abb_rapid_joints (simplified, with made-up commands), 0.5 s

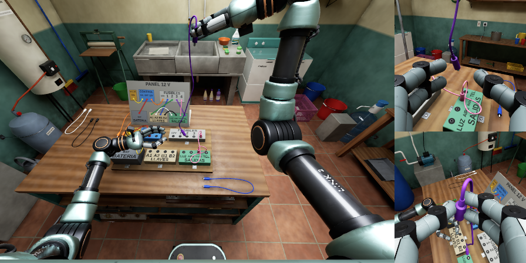R joints 69 -6 92 60 -107 74, 583 0 639, 28 87 -40, 94 -33 -6, 5, tips 0 -12 145, 12 9 146, -12 11 147. L joints 12 22 84 107 -75 8, 555 158 250, 31 -95 -4, -95 -31 0, 32, tips 0 25 146, 12 -24 147, -12 -24 147. Torso joints 836. Base. Head 0 48. Camera 134 1 746, 67 0 -74, 0 -100 0
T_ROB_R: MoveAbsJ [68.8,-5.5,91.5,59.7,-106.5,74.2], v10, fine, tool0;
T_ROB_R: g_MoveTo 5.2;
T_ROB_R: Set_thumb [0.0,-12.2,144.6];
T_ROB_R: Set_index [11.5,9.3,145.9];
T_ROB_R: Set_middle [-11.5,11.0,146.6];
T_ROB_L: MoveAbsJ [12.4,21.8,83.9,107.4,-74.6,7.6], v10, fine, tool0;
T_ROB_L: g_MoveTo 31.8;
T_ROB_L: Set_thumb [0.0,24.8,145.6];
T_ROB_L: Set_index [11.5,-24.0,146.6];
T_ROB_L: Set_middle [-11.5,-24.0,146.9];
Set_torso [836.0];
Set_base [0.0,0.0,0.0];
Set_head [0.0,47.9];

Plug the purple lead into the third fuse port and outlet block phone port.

T_ROB_R: g_MoveTo 0.0;
T_ROB_R: Set_thumb [0.0,5.2,136.0];
T_ROB_R: Set_index [11.5,-3.0,140.4];
T_ROB_R: Set_middle [-11.5,-4.7,139.8];
T_ROB_L: g_MoveTo 32.0;
T_ROB_L: Set_thumb [0.0,24.9,145.6];
T_ROB_L: Set_index [11.5,-24.1,146.6];
T_ROB_L: Set_middle [-11.5,-24.1,146.8];
Set_base [-0.1,0.1,0.0];
